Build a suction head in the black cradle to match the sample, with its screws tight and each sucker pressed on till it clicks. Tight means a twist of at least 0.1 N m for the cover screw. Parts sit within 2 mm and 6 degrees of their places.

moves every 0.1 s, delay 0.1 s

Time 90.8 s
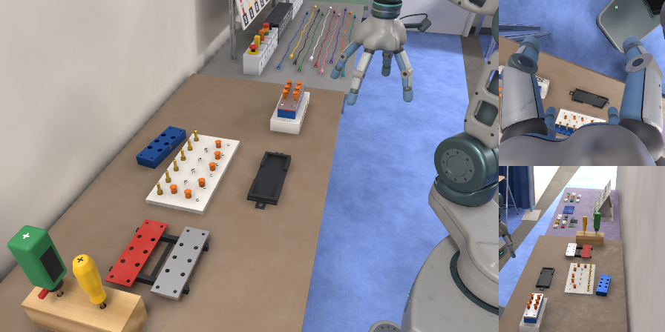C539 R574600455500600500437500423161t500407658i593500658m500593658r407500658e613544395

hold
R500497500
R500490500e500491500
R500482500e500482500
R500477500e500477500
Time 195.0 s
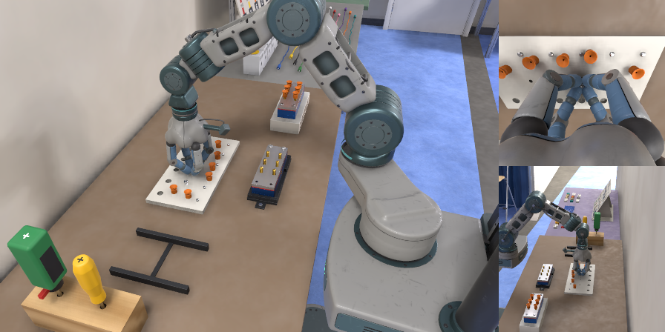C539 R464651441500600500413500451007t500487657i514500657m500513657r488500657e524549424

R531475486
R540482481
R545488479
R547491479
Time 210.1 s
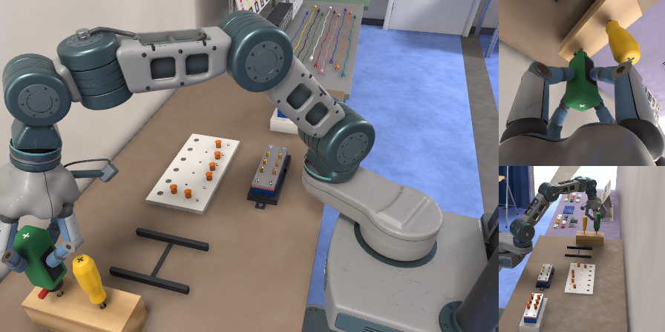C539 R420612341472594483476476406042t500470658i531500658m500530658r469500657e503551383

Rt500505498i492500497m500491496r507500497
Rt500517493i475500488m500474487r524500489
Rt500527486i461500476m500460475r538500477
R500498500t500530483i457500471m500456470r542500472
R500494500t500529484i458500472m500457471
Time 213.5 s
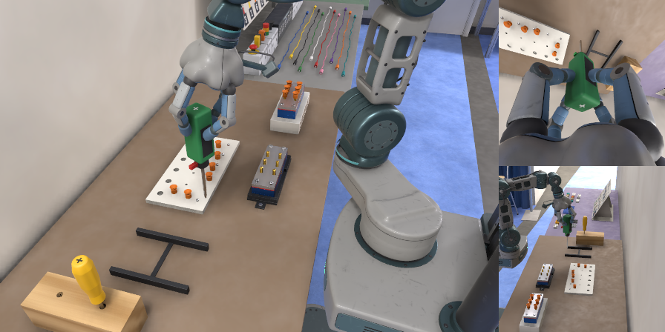C539 R483591400470595496437477426036t500472656i528500657m500527657r473500657e575534415

R540502537500508499500
R540503536500508500500e540501495
R536506532501507500500
R530510526501506500500
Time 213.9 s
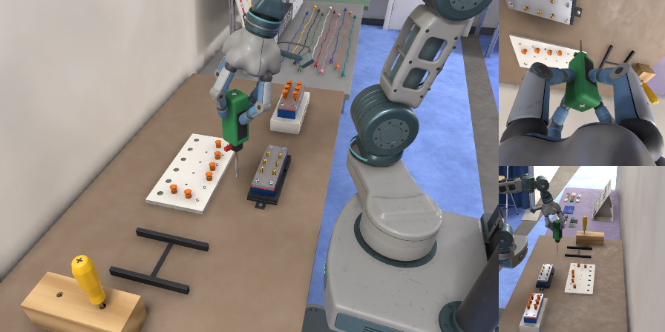C539 R499593416470595499428477434036t500472656i528500657m500527657r473500657e592535413

R517513517500504500500
R508513509500503499500
R504508503
hold
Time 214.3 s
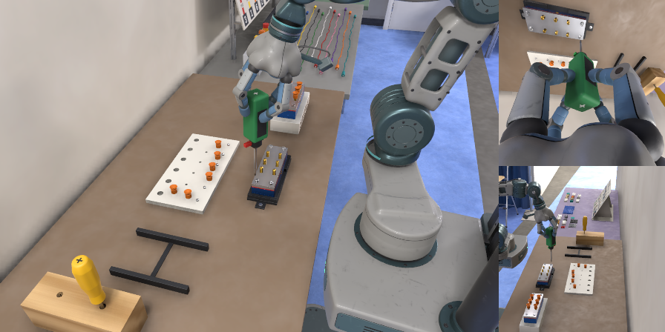C539 R506598422470595501425477438036t500472656i528500657m500527657r473500657e597536411

R500499500500500500500
hold
hold
R500500499
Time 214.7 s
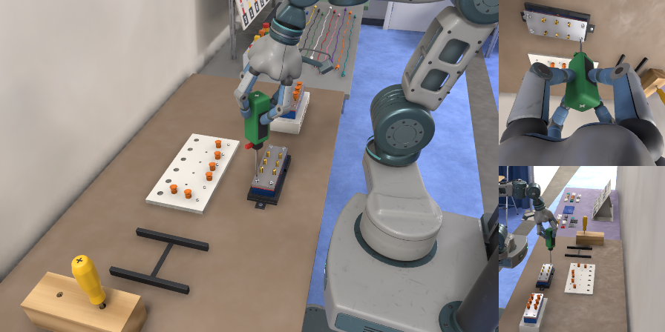C539 R506598422470595501425477438036t500472656i528500657m500527657r473500657e597536411

R500501499
R500503500
R500504500
R500504500
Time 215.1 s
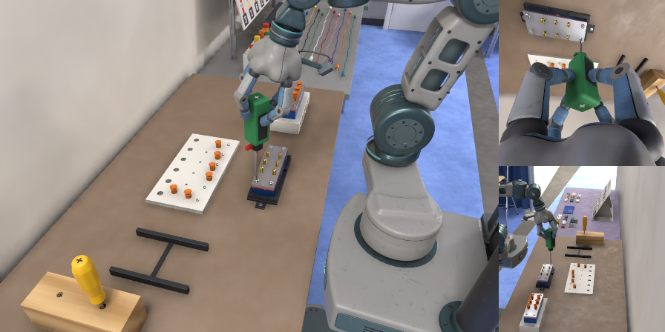C539 R506600422470595501425477438036t500472656i528500657m500527657r473500657e597536411

R500503500
R500503500
R500504500
R500504500
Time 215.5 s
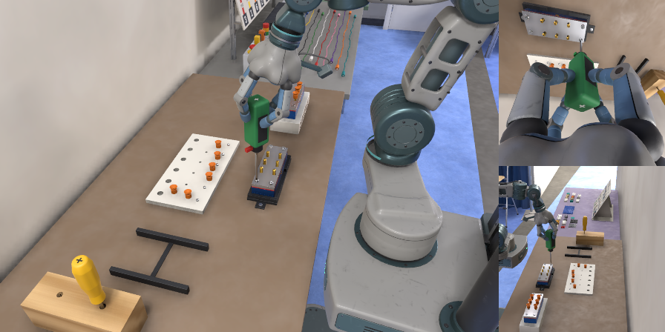C539 R506601422470595501425477438036t500472656i528500657m500527657r473500657e597536411

hold
R500505500
hold
hold
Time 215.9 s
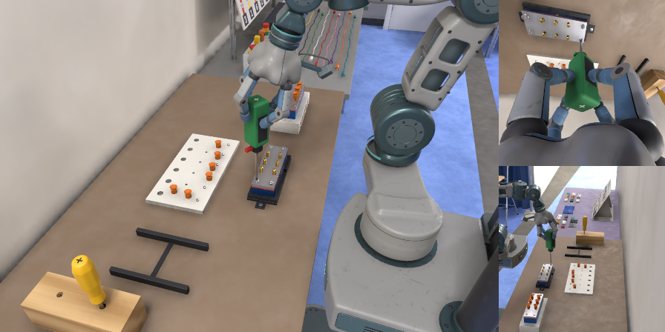C539 R506601422470595501425477438036t500472656i528500657m500527657r473500657e597536411

hold
hold
hold
hold
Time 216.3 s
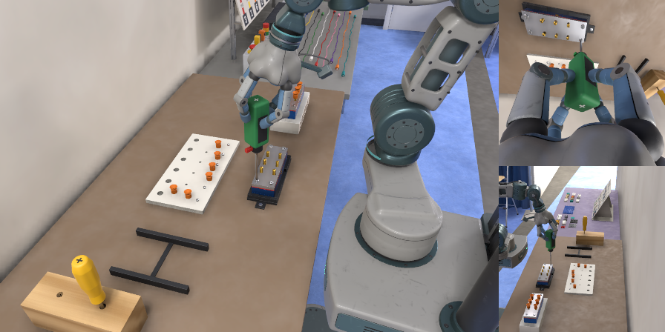C539 R506601422470595501425477438036t500472656i528500657m500527657r473500657e597536411

Rt500527486i458499472r541499473
R500505500
hold
hold
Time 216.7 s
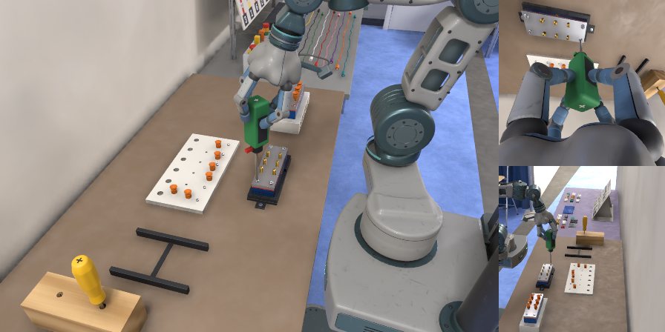C539 R506601422470595501425477438036t500472656i528500657m500527657r473500657e597536411

hold
hold
hold
hold
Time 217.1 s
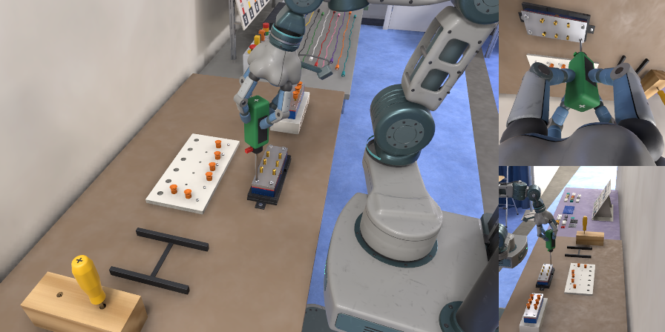C539 R506601422470595501425477438036t500472656i528500657m500527657r473500657e597536411

R500505501
hold
hold
R500505500
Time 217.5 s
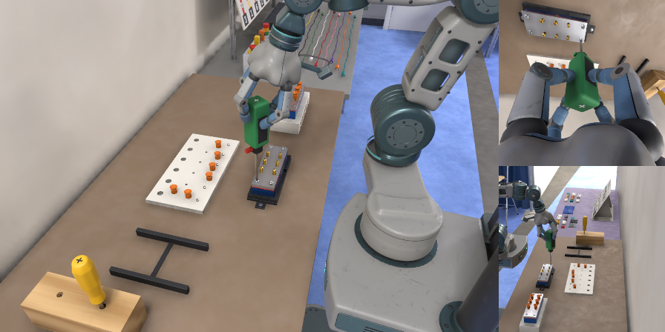C539 R506601422470595501425477438036t500472656i528500657m500527657r473500657e597536411

hold
hold
hold
R500505500
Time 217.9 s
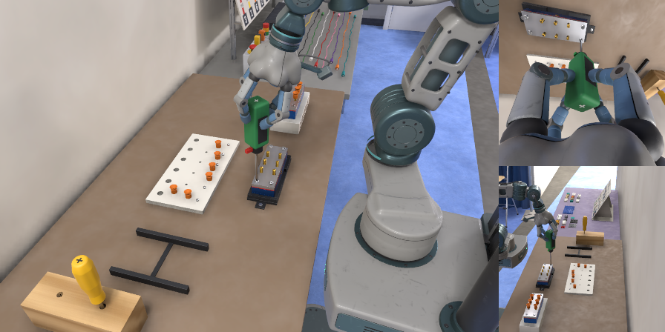C539 R506601422470595501425477438036t500472656i528500657m500527657r473500657e597536411

Rt500527485i458499471m501458472r541499472
hold
hold
hold
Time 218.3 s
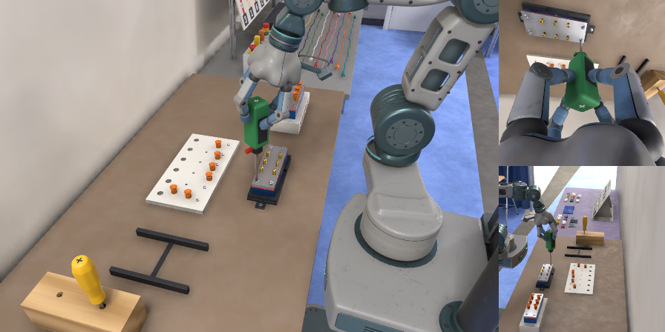C539 R506602422470595501425477438036t500472656i528500657m500527657r473500657e597536411

hold
hold
hold
hold
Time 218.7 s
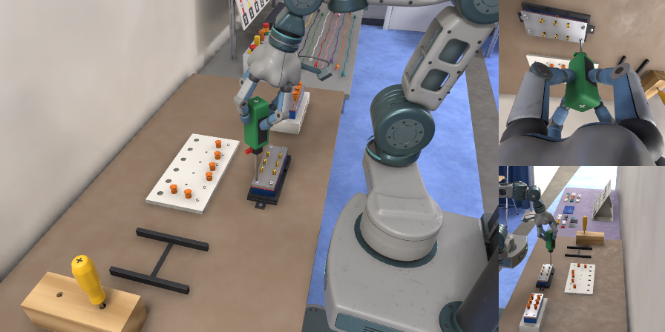C539 R506602422470595501425477438036t500472656i528500657m500527657r473500657e597536411

hold
hold
Rt500527486i458499472m501458472r541499473
Ri458499472m501458472r541499473
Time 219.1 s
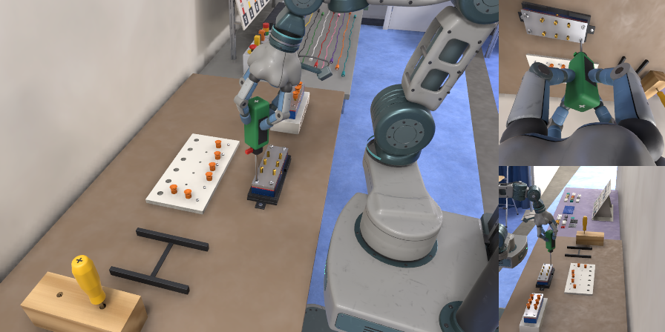C539 R506602422470595501426477437036t500472656i528500657m500527657r473500657e597536411

Ri458499471m501458472r541499472
Ri458499471m501458472r541499472
Ri458499471m501458472r541499472
Ri458499471m501458472r541499472
R500503500i458499471m501458472r541499472
R500501500i458499471m501458472r541499472
R500500501500499500500i458499471m501458472r541499472
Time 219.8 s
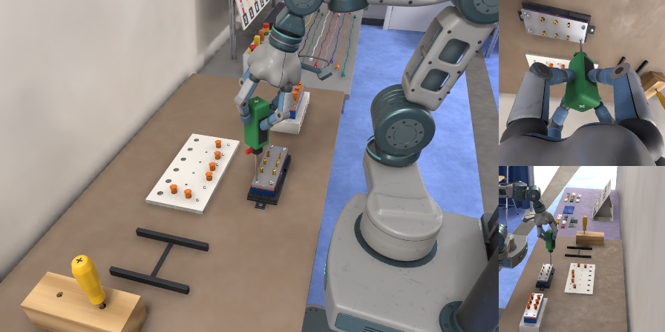C539 R506602422470595501426477436036t500472656i528500657m500527657r473500657e597536411

R500500501500493500500i458499471m501458472r541499472
R500499501499491500500i458499471m501458472r541499472
Ri458499471m501458472r541499472
R500498500i458499471m501458472r541498472
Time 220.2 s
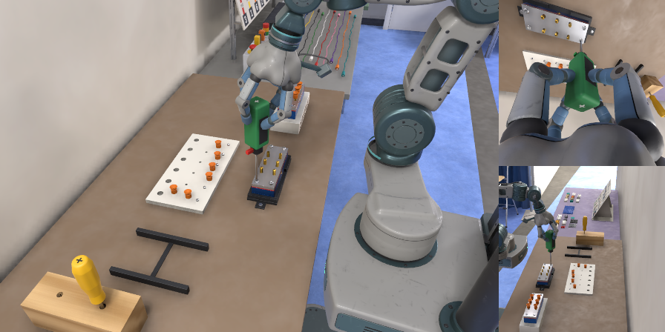C539 R506602422471596497432477430036t500472656i528500657m500527657r473500656e595535410

R500496500i458498471m501458472r541498472
R502489504i458498471m501458472r541498472
R506481511500501500500i458498471m501458472r541498472
R514479523500503500500i458498471m501458472r541498472
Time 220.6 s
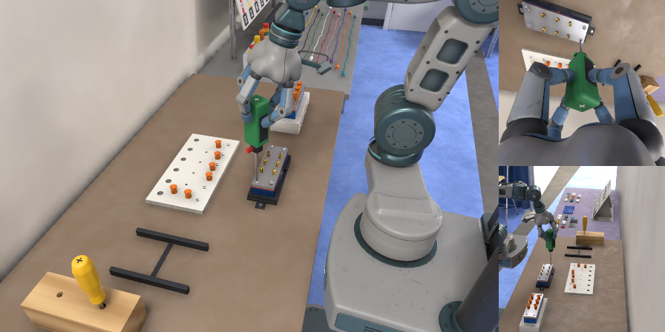C539 R507599423470595497432477430036t500472656i528500657m500527657r473500656e596535409

R521484536500504500500i458498471m501458472r541498472
R526491545500504500500i458498471m501458472r541498472
R528496548500505500500i458498471m501458472r541498472
R527501545500505500500i458498471m501458472r541498472
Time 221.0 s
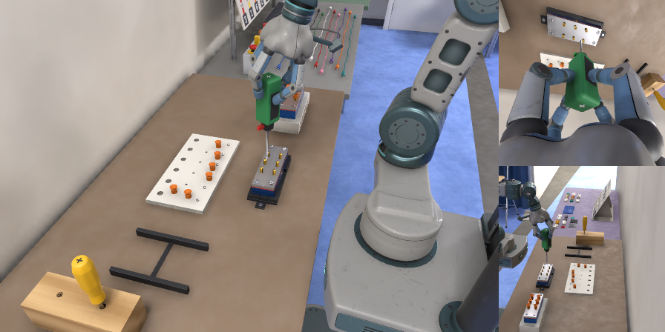C539 R514593436470595499429477433036t500472656i528500657m500527657r473500656e596535405

R523505539501504500500i458498471m501458472r541498472
R517509529501503500500i458498471m501458472r541498472
R510512517i458498471m501458472r541498472
R504511507500501500500i458498471m501458472r541498472
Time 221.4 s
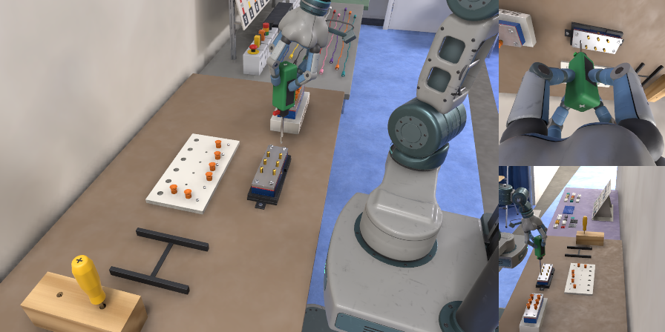C539 R524595453470595501425477437036t500472656i528500657m500527657r473500656e595534406

R501505502i458498471m501458472r541498472
Ri458498471m501458472r541498472
Ri458498471m501458472r541498472
Ri458498471m501458472r541498472
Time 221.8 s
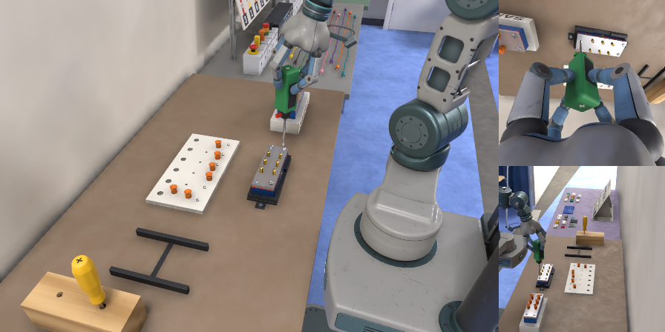C539 R525598455470595501425477438036t500472656i528500657m500527657r473500656e595534406

Ri458498471m501458472r541498472
Ri458498471m501458472r541498472
Ri458498471m501458472r541498472
R500500499i458498471m501458472r541498472
Ri458498471m501458472r541498472
R500499499i458498471m501458472r541498472
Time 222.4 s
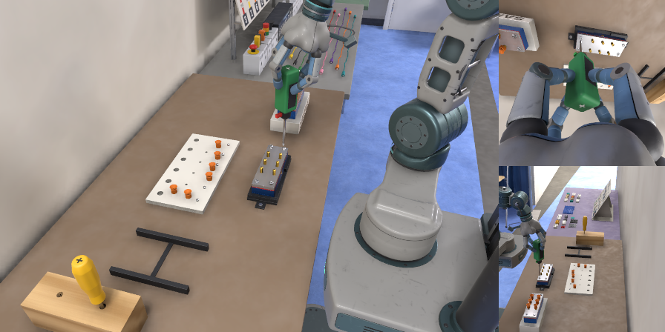C539 R525599454470595501425477438036t500472656i528500657m500527657r473500656e595534406

Ri458498471m501458472r541498472
Ri458498471m501458472r541498472
Ri458498471m501458472r541498472
R501500500i458498471m501458472r541498472
R501502500501501499500i458498471m501458472r541498472
R500503499i458498471m501458472r541498472
R500504499i458498471m501458472r541498472
